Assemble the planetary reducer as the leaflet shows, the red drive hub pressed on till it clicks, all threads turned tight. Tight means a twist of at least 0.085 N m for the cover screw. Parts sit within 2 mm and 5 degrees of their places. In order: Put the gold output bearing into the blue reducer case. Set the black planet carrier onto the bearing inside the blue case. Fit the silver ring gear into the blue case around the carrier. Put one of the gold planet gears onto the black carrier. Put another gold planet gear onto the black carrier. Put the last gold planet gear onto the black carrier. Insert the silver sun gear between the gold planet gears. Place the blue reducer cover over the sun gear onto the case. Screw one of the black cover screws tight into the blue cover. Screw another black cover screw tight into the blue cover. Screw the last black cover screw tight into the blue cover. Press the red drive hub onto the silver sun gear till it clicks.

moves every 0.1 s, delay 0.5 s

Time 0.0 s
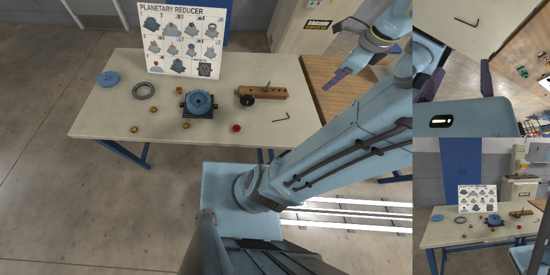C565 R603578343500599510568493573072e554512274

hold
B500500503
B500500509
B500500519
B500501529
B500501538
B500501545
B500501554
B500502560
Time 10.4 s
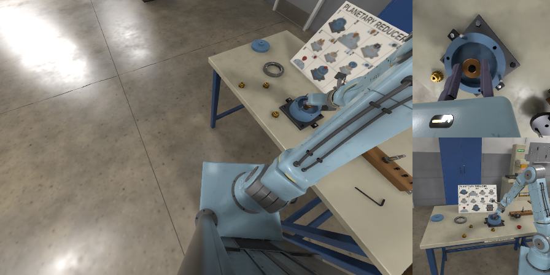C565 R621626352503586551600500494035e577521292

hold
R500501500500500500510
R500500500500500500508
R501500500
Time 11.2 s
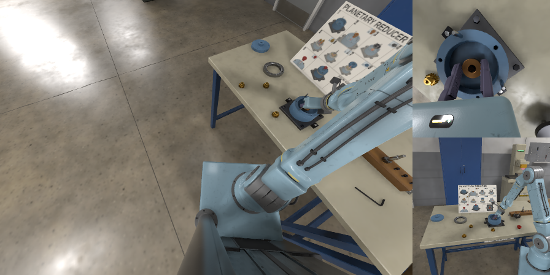C565 R621631352502586551600500494037e580523293

R511479480502508500500
R519487467503512499500
R525496457504516499500
R529502452504519499500
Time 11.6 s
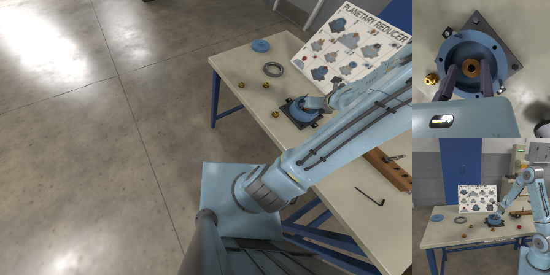C565 R621629352502586551600501494043e579522292

R528503452504519499500
R527503452503518498500
R528502451503518498500
R528502452503518498500
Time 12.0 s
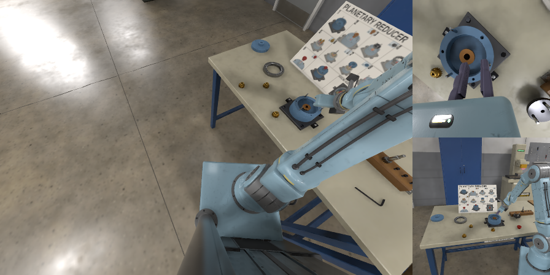C565 R626621344509585553599500483022e574518285

R527502452503519497500
R526502453503518497500
R524502457503516497500
R518502468502512498500
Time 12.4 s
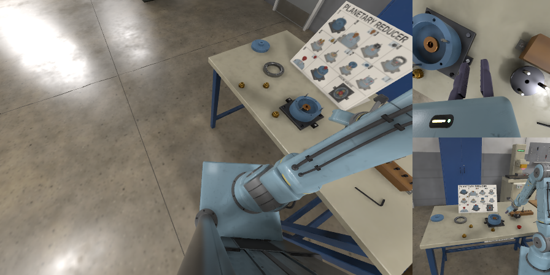C565 R640622320527581552588500453022e576517277

R512501479501508499500
R506500489500504499500
hold
hold
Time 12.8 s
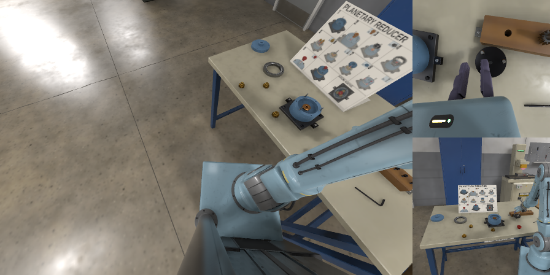C565 R651622299544577546573500431022e580518273

R500500501500500500500
hold
hold
R502506505
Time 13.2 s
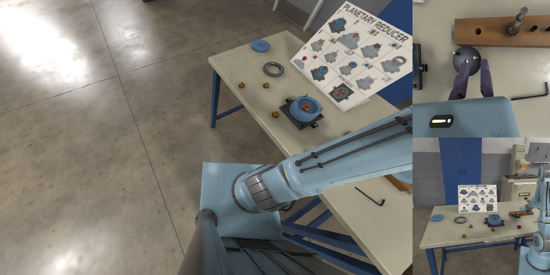C565 R656623291550575543565500424022e582518272

R504512510
R505515512
R504514510e515507507
R502513507
R501511503
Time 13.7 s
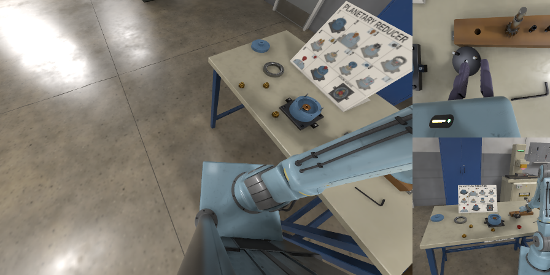C565 R656623291550575543565500424022e582518272

R500506501
hold
hold
R500500500500500500478
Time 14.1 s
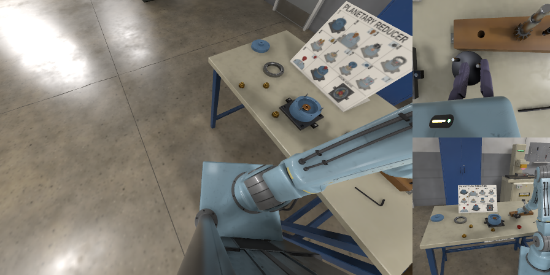C565 R657630296550576543565500424022e587521276

hold
hold
hold
hold
hold
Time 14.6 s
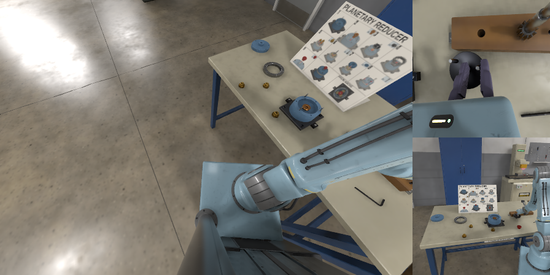C565 R658632296550575543565500424022e590523278

hold
hold
R500491500
R499482502500499500500
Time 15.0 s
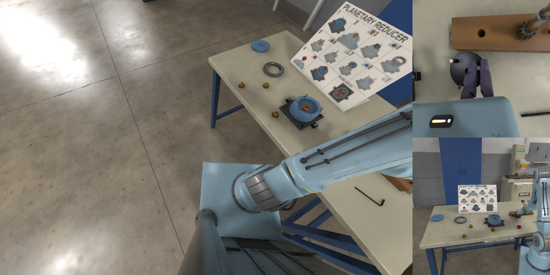C565 R658632296550575543565500424008e590523278

R494476510500495500500
R488476520500489500500
R482481532501482500500
R477487541501476500500
R475490545500474500500
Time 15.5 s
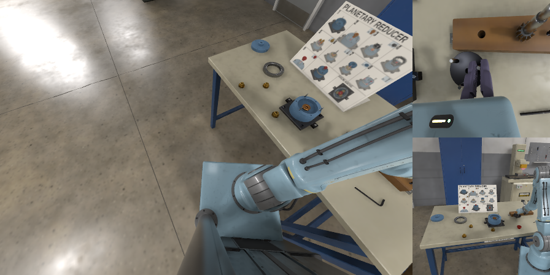C565 R657628297550576543566500425007e587521276

R473489545500473500500
R473489545500473501500
R474489544500473501500
R473490544500473500500
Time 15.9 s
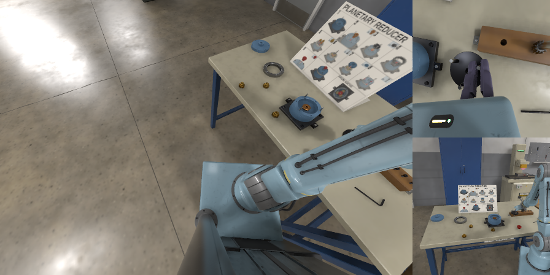C565 R652621307540575552580500439007e581518274

R473489544501474500500
R474489543501474501500
R474490542500474501500
R478495535500477500500
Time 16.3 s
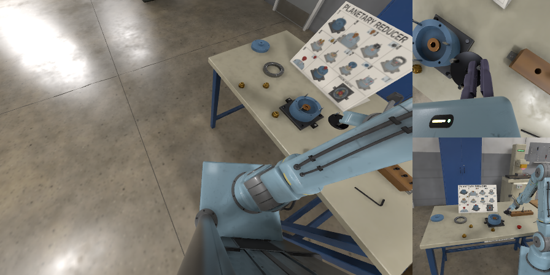C565 R639616329513576564598500480007e578518277

R483501526500482500500
R491509515500490500500
R496513508
R498509502
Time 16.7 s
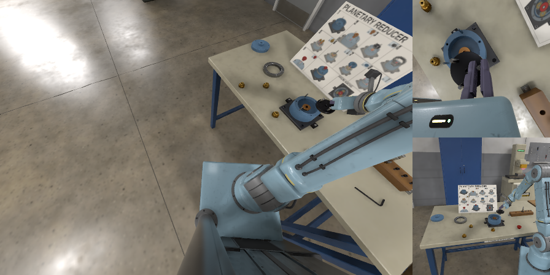C565 R629612346490576565599500515007e579519282

hold
R500500499500500501500
hold
hold
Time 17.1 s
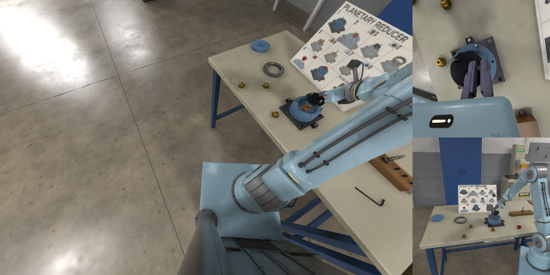C565 R623614355477576561593500537007e583522288

hold
R500504499500499501500
R500509499e510505500
R500510500501499501500
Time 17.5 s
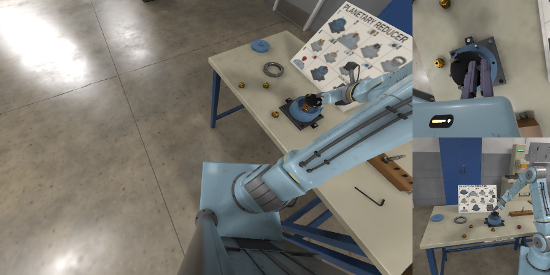C565 R622616356476576561593500537007e584523289

R500508500
R500510500
R500513499
R500513499
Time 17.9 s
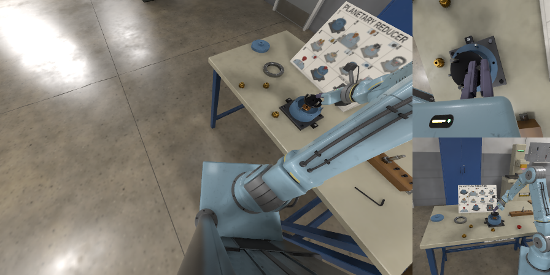C565 R622617356475576561593500537007e585523289

R500511500
R500507500
hold
R500501499499500500500
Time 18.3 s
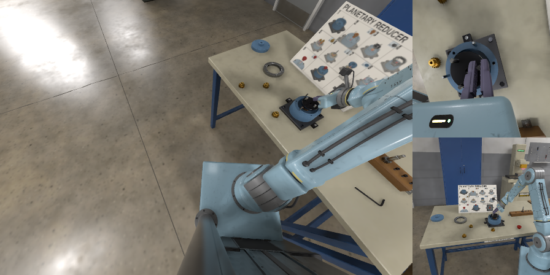C565 R622623356474575561593500538007e590526290

hold
hold
R500501500500500500510
R500500500500500500509
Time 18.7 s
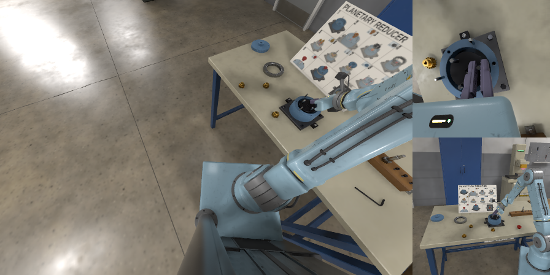C565 R622626356474575561593501538007e591527291

R501500500
R501498500
R501490500
R500481502500500500518
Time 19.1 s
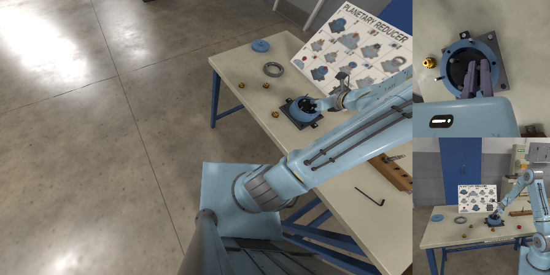C565 R622626356474575561593501538007e591527291

R498477510500502500500
R497478521499506500500
R495492535499510500500
R493507547500512500500
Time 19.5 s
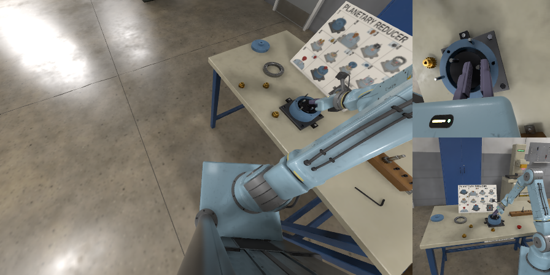C565 R623624356474575561593501538017e590526291

R493514552500514500500
R493514552500514499500
R493514551500514499500
R493515552499515500500
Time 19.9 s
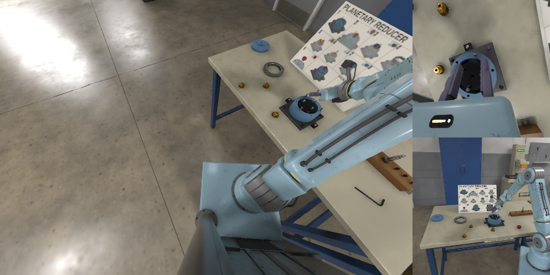C565 R622616362478575562595501532035e586524291

R492515552499515500500
R492515552500514500500
R494514549500513500500
R494513544500513500500
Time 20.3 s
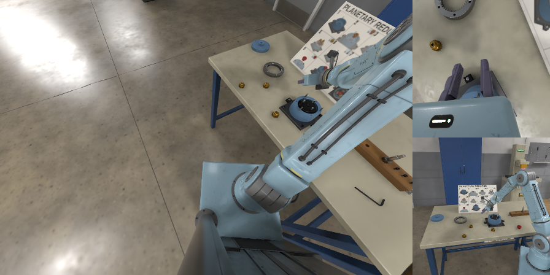C565 R619622385492576565599500513035e584528303

R495510534500510499500
R497507523500506499500
R499503511500503500500
hold
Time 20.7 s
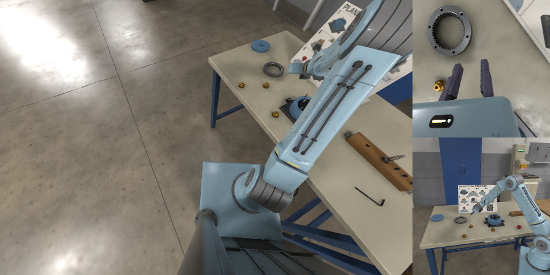C565 R616629409507577564599501489035e576538323

hold
hold
R500505505
R500509509
